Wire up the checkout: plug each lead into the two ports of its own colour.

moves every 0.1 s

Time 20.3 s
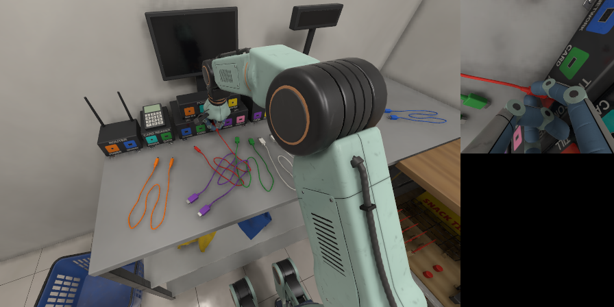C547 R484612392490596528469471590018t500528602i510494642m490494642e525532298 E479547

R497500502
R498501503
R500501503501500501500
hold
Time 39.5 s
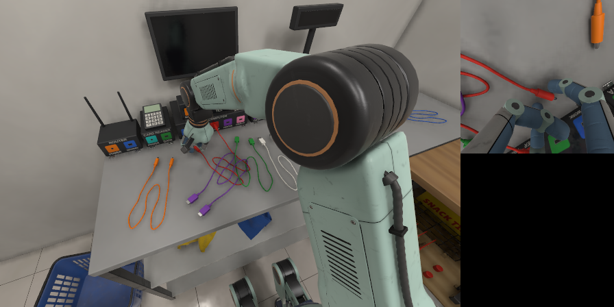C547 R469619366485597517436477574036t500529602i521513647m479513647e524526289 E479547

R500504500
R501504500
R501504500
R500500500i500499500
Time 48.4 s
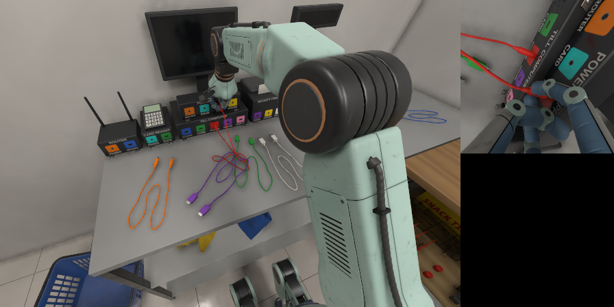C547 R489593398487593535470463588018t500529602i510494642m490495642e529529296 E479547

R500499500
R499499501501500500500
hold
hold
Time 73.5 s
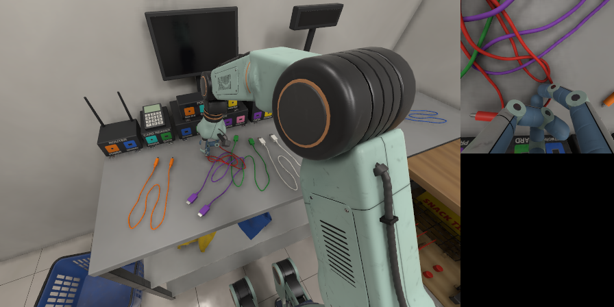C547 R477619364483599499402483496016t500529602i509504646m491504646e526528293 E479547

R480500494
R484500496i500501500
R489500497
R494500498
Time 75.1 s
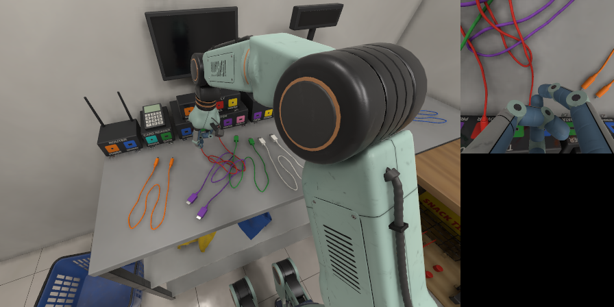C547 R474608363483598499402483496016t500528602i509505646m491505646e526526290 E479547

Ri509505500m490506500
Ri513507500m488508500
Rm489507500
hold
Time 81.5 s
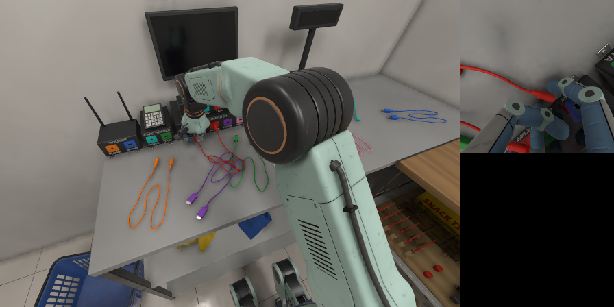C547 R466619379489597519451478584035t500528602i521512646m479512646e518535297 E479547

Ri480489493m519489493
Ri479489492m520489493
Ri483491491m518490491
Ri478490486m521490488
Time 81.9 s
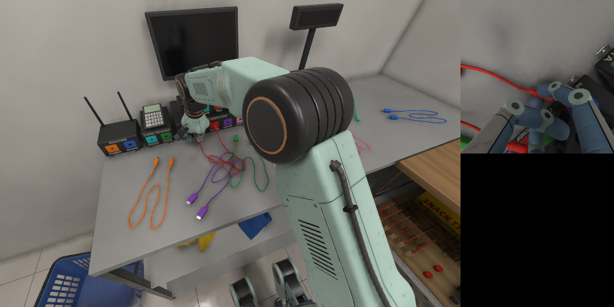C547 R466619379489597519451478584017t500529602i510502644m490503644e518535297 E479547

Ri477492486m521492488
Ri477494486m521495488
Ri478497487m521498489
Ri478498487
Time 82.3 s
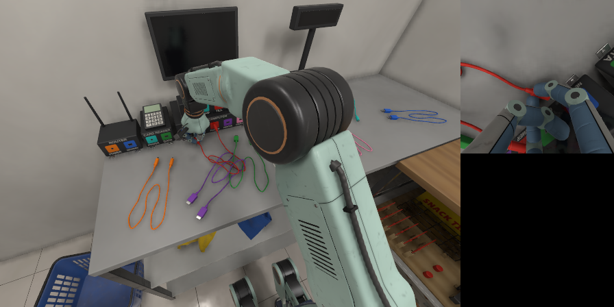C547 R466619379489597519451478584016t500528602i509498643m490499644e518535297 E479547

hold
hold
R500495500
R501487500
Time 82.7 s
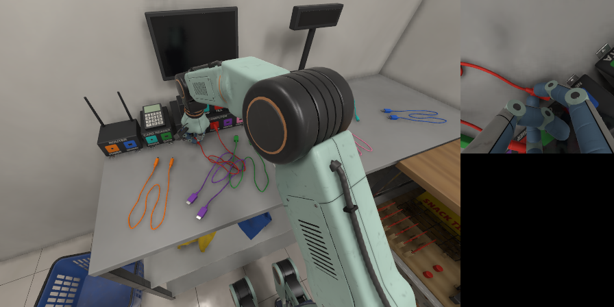C547 R466618379489597519451478584016t500528602i509498643m490499644e518534297 E479547

R508475499500502500500
R517467497501504500500
R529466495501505501500
R538469495501506501500
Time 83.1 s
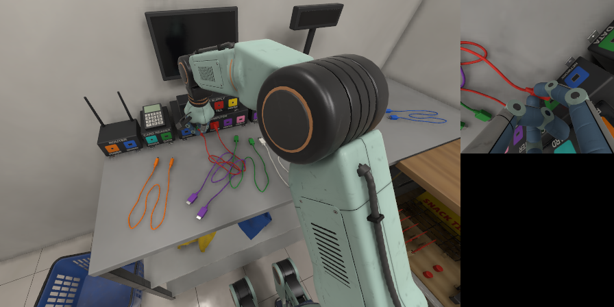C547 R473606378489597521455477586016t500528602i509498643m490499644e524528292 E479547

R542471499501507500500
R541473505501507500500
R533478515501506500500
R524483522501505500500
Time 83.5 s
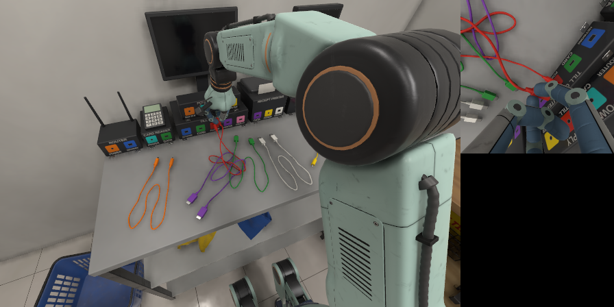C547 R489594380490597524464474590016t500528602i509498643m490499644e531523287 E479547

R512493525500504500500
R502501524
R496504519
R496504512
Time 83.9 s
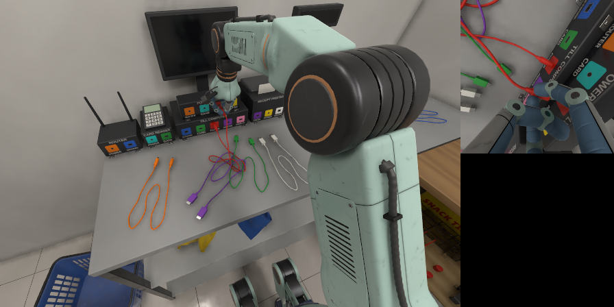C547 R492593390491597524467475591016t500529602i509498643m490499644e529528294 E479547

R498502506501500500500
hold
hold
hold
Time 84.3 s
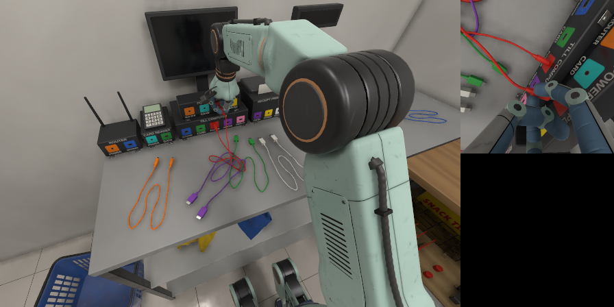C547 R492594391491597524467474591016t500528602i509498643m490499644e529529296 E479547

R498500504
R497500507
R497500507
R498500506
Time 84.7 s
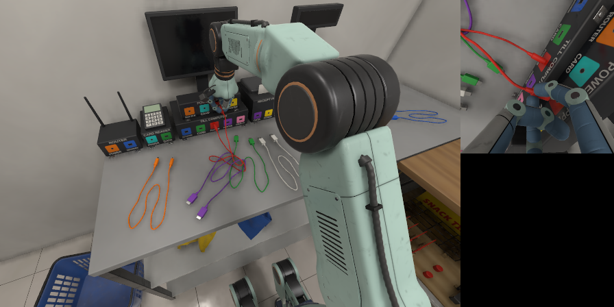C547 R491594394491597524467474591016t500529602i509498643m490499644e528531298 E479547

R498500505
R498500505
R498500504
R499500504
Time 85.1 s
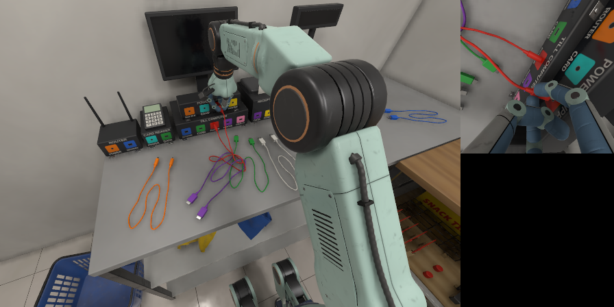C547 R490594396491597524467474591016t500528602i509498643m490499644e527533300 E479547

R499499504
R499499503501500500500
R499499503
R499499503502500500500
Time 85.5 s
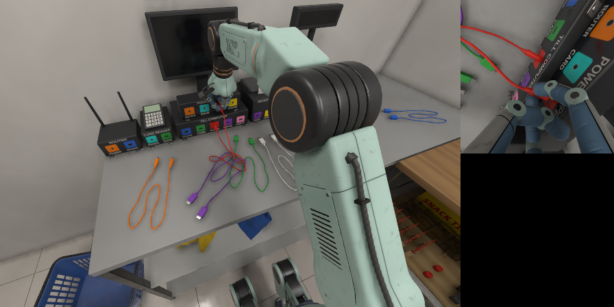C547 R490593397491596525467474591016t500528602i509498643m490498644e527534301 E479547

R499499503
hold
hold
hold
hold
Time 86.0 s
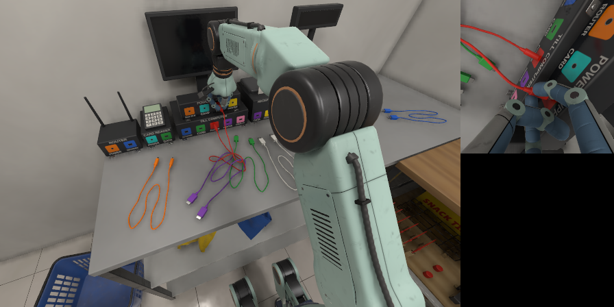C547 R489593397491596526467473590017t500528602i509497643m490497643e527534301 E479547

hold
R499499502
R499499503501499501500
R498500503
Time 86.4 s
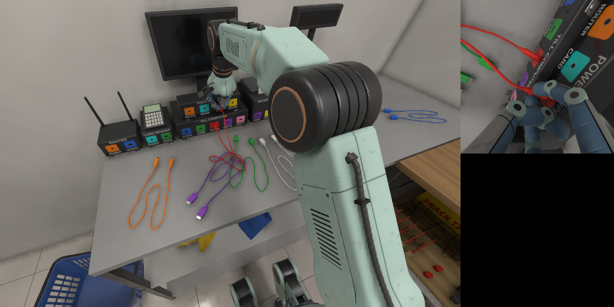C547 R489593397491596526467472590017t500528602i509497643m490496643e527534301 E479547

hold
R499501502501500500500
R500501503502500500500
R501500504
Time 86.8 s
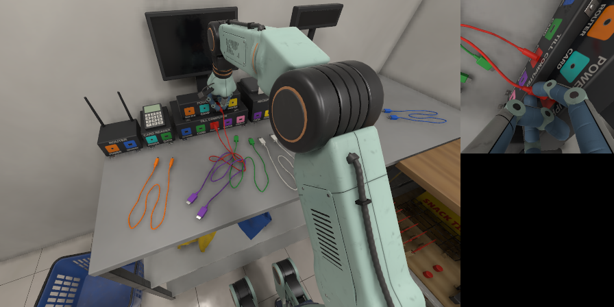C547 R489593398490596527466471590017t500529602i509496643m490495643e527534300 E479547

R501499504
R500499503
R498499503501500501500
R497500502
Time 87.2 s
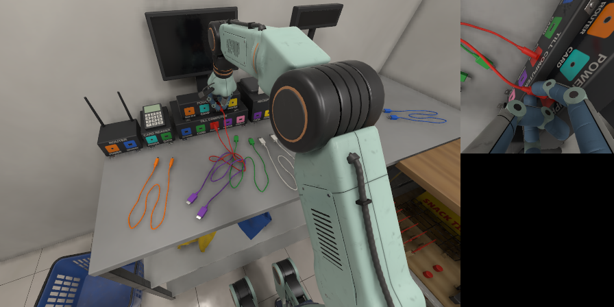C547 R489593398490596527466471590018t500528602i509495643m490494643e527534300 E479547

hold
R499500503
R500500503501500500500
hold
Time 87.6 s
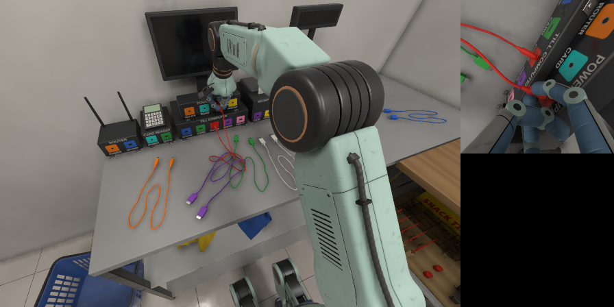C547 R489593398490595528467470589018t500529602i509495643m490494643e527534300 E479547

R501500503502500501500
R500500502504500502500
R500499501506500502500
R500499500506500502500
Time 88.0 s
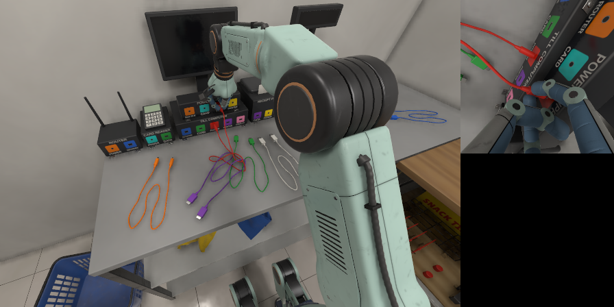C547 R489593398488594532467466588018t500528602i509495643m490494643e528531298 E479547

R500499499505500502500
hold
R500499500502500500500
hold
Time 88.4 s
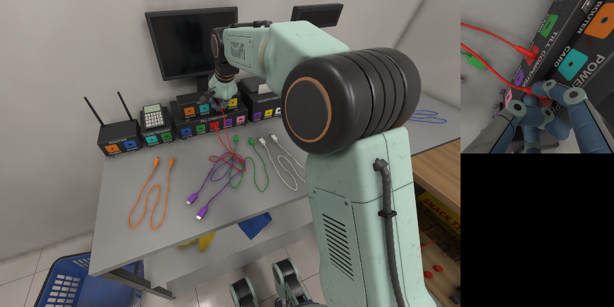C547 R489593398487592536468461586018t500528602i509495643m490494643e529528295 E479547

hold
hold
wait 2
Ri499503499m501504499
Ri512507499m488507499
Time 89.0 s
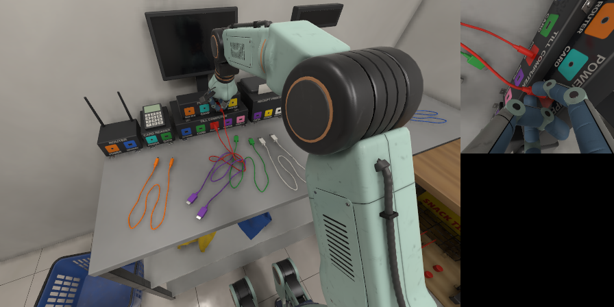C547 R489593398487592537468461586018t500528602i510496643m489495643e529528294 E479547

hold
Ri512507498m488507498
Ri510510503m491511503
Ri504509504m497510504
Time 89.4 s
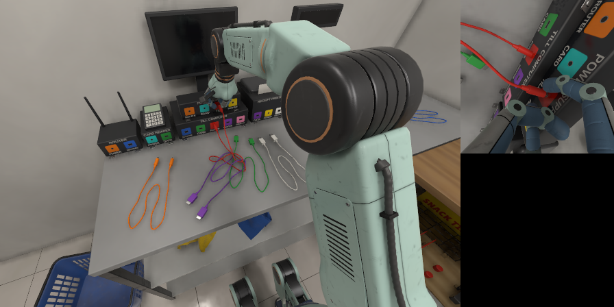C547 R489593398487592537468461586035t500528602i523506642m477506643e529528294 E479547

Ri501507505m500508505
Ri498504503
Rm502501501
Rm504502501
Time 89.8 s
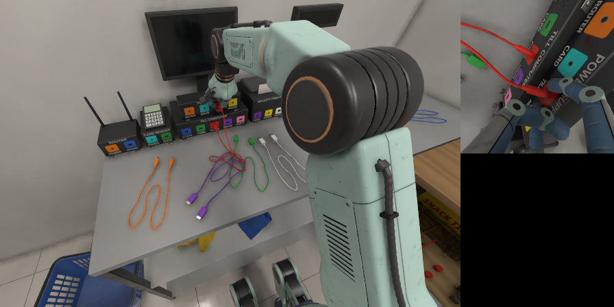C547 R489593398487592537468461586037t500529602i522512646m477511646e529528294 E479547

Ri498501500m505502500
Rm505503500
R500500500t500488520i497499500m502499500
R501496498t500453542
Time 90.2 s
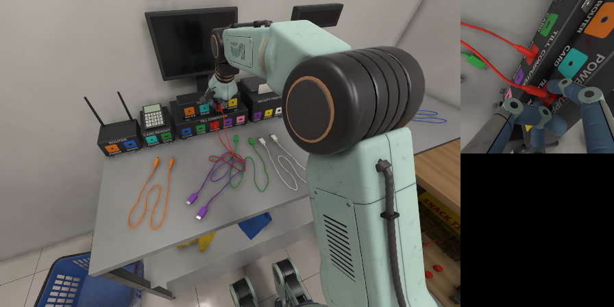C547 R489593398487592537468461586029t500523613i520512646m481512647e529528294 E479547

R501493496500497499500t500453539
R501492496500490494500t500464523m499500500
R501494496500483489500
R501496496501479487500t500494502i501500500
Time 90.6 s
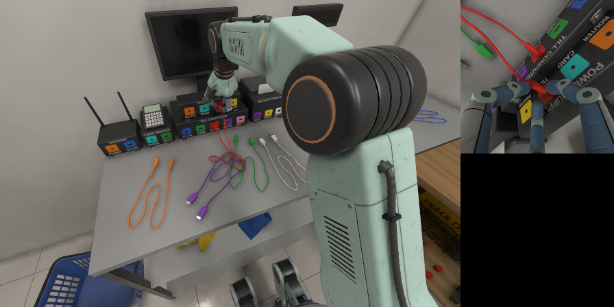C547 R490590396490593535449465578027t500480646i519511646m481511647e529528294 E479547

R501495496502476486500t500497501
R501495495504476486500
R501496494505475486500
R500496494507475487500
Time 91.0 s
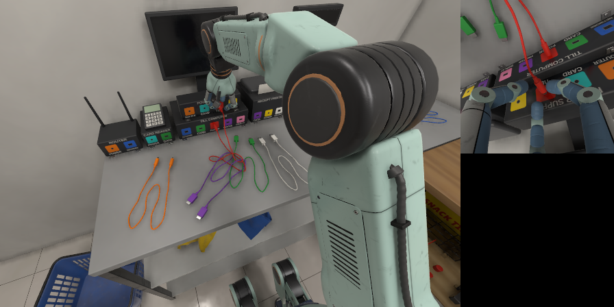C547 R490588394496592539418475551029t500477647i520511646m480511647e529526291 E479547

R501498494508476488500
R501499493509476489500
R501500492510476489500
R501503493512476490500
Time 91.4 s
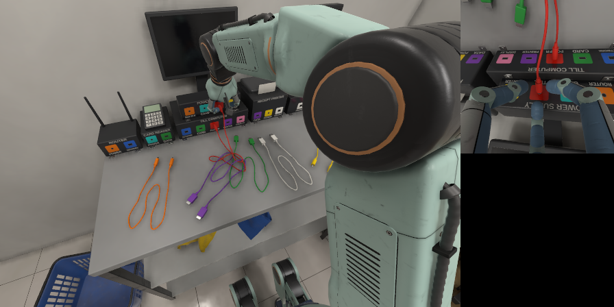C547 R491587391496586551402486515029t500477647i520511646m480511647e531521284 E479547

R500505495513476492500
R500505497513476494500
R500505500512477495500
R500505502511481497500
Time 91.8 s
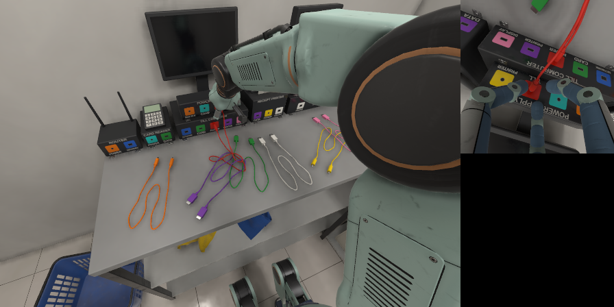C547 R490589391483576563402496479029t500477647i520511646m480511647e535517277 E479547

R500504503509485498500
R500503502506489499500
R500502501504493500500
hold
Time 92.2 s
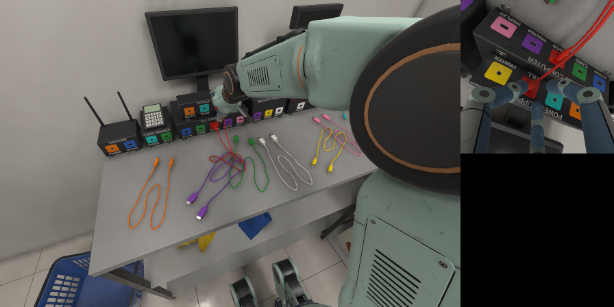C547 R490590392475571566406499465029t500477647i520511646m480511647e537516275 E479547

hold
hold
R499503503500500499500
R498507506
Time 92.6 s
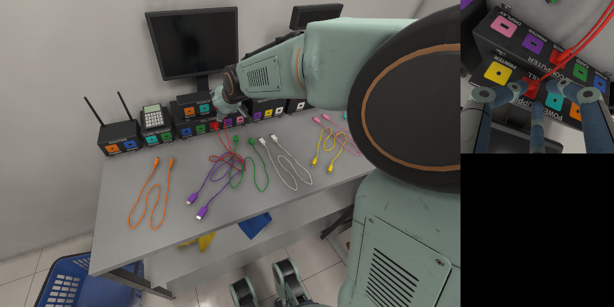C547 R490591393475571566406500465029t500477647i520511646m480511647e536516276 E479547

R497509507
R497507507
R498505505
R499504504
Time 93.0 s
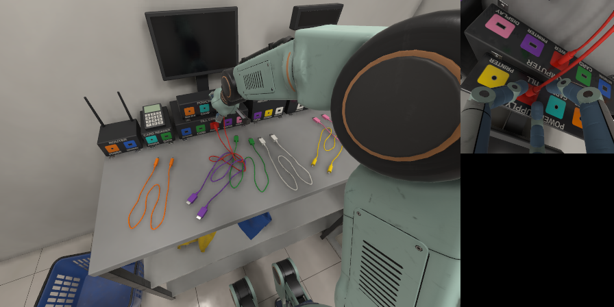C547 R489594395475571566406500465029t500477647i520511646m480511647e535518279 E479547

R499503502
R499501501
hold
hold
Rt500505500i496498500m505497500
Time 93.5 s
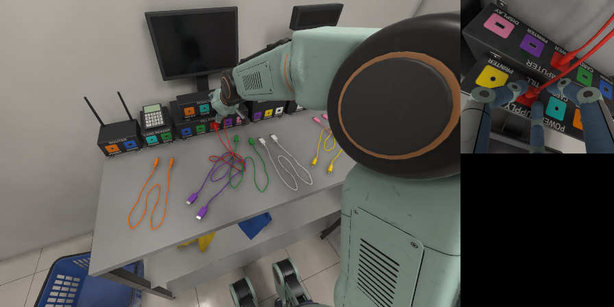C547 R488595396475571566406500465029t500477647i520511646m480511647e535518280 E479547

hold
Rt500505500i496498500m505497500
Rt500505500i496498500m505497500
Rt500503500i496498500m505497500
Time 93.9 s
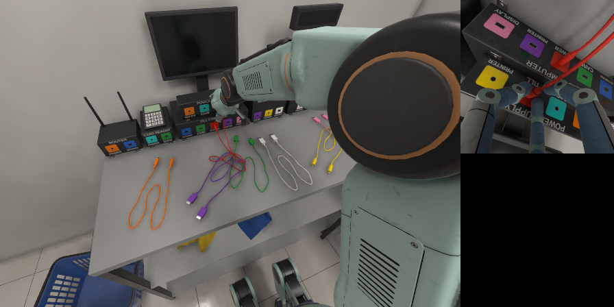C547 R488595396475571566406500465017t500483647i515509647m486508647e535518280 E479547

Rt500499500i496498500m505497500
R500500500t500499500i495498500m505497500
Ri496497500m505497500
Ri495497500
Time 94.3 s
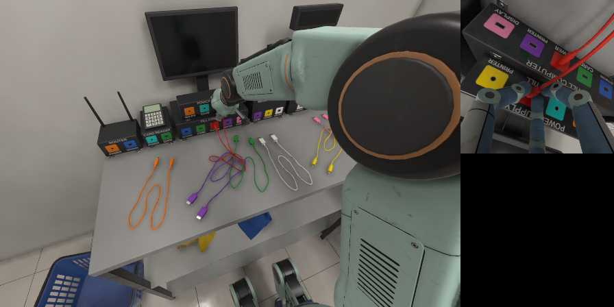C547 R489595396475571566406500465012t500482647i511507647m491505648e535518280 E479547

Rt500507497i493496496m507496495
Rt500517492i481489487m519489486
Rt500526485i472484476m529483475
Rt500528483i471482474m527481475
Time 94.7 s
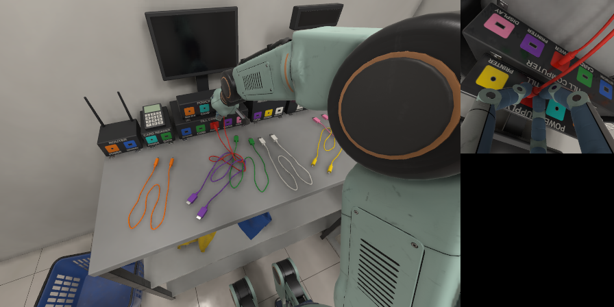C547 R489595396475571566406500465005t500484646i508506645m497505645e535518280 E479547

Rt500528483
Rt500527483m527481474
Ri473481475
hold
hold
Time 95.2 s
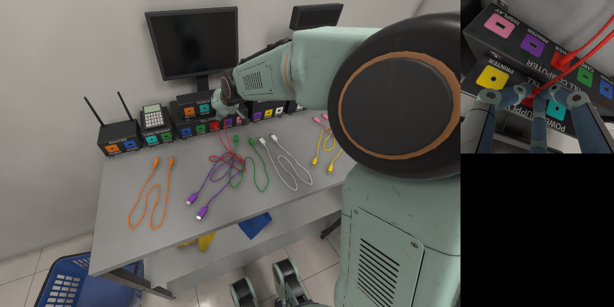C547 R489595396475571566406500465005t500485646i507506645m497505645e535518280 E479547

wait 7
R499500501
R498499503
R498499505i473480475
R498499505
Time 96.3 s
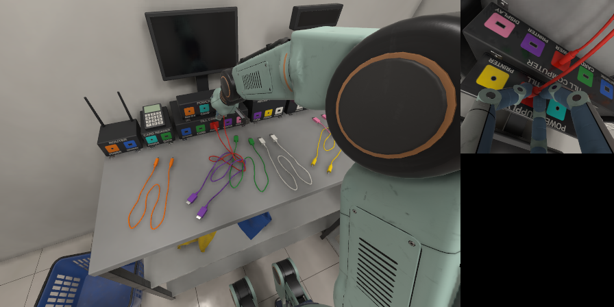C547 R488594396476571566406500465004t500485646i508506645m498505644e534519281 E479547

R496500505
R495499505
R496498506
R498498506
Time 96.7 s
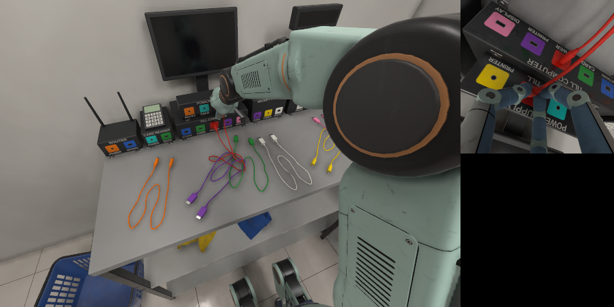C547 R488594397476571566406500466004t500484646i509505645m499505644e534519281 E479547

R499499506
R499501506
R497502506
R496502505
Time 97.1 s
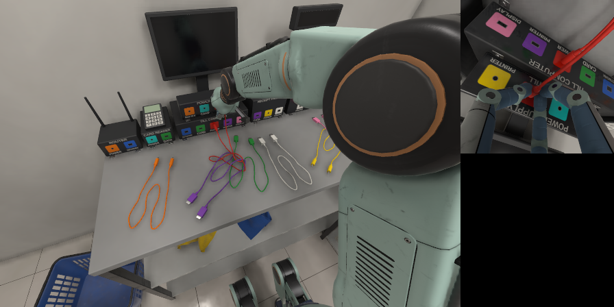C547 R488594397476571566406500466005t500485646i510505646m500505644e534519281 E479547

R494501505
R494500505
R495498505
R497498506
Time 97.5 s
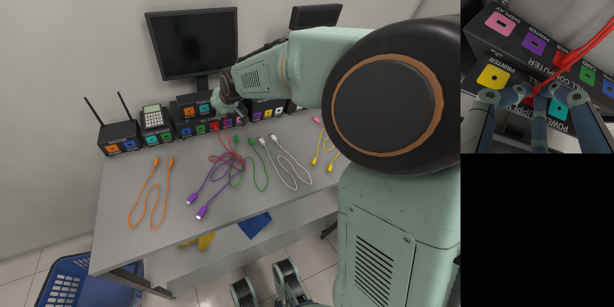C547 R488594397476571566406500466005t500484646i510504646m500505644e534519281 E479547

R498499507
R498501507
R497501506i470483475m523482476
R495501505
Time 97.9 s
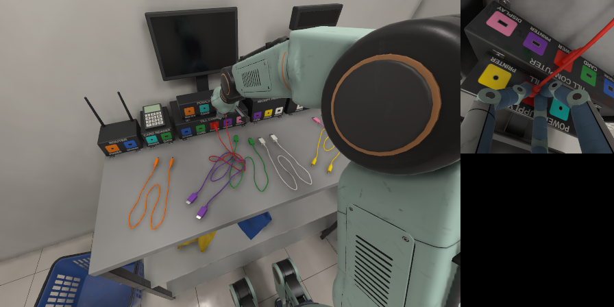C547 R488594398476571566406500466005t500485646i511504646m501505643e534519282 E479547

hold
hold
R496501503t500531480i465481468m526479470
R497501501t500539469i457477451m534475453
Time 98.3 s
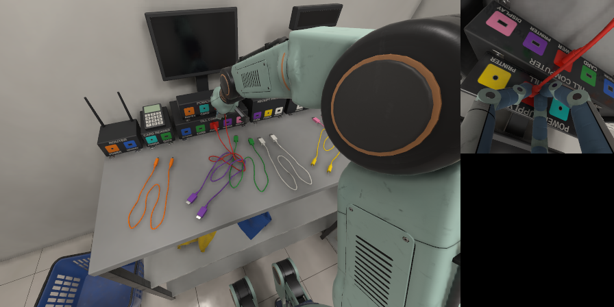C547 R488594398476571566406500466005t500485646i510504646m501505643e534519281 E479547

R498501500501499500500t500540467i456476448m535475450
R498501499i456476446m535474449
R498501499
hold
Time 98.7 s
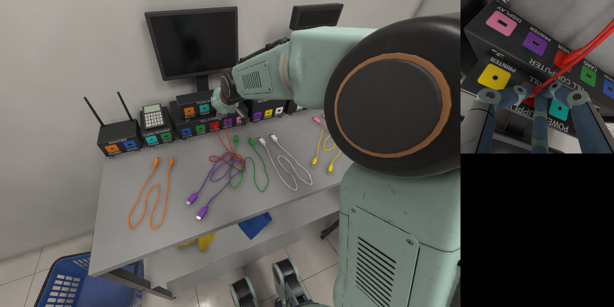C547 R488594397476570567406500465004t500486645i510505646m501505643e534519280 E479547

hold
R500500500500500500500
hold
hold
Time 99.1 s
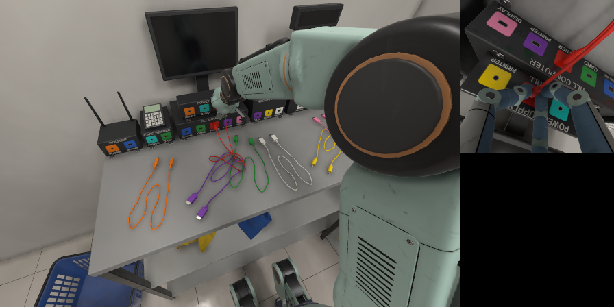C547 R489594397476570567406500466004t500486645i510505646m501506643e534519280 E479547

hold
R500500500500500500500
hold
Ri457476446m534474449
Ri458476446m533474449
Rt500529480i466480466m526479467
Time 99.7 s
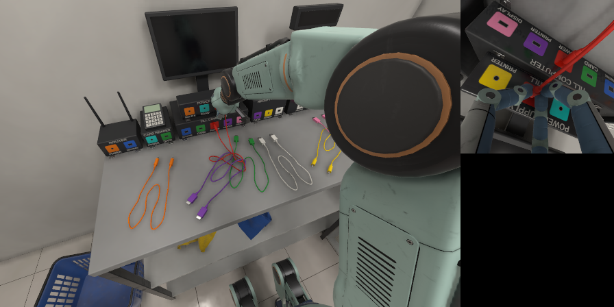C547 R489594397476570567406500466005t500486645i510505646m501506643e534519280 E479547

Rt500509495i490493493m507493492
Rt500499500i504500501m496501500
Rt500497500i506501500m493502500
Rt500496500i507501500m493502501
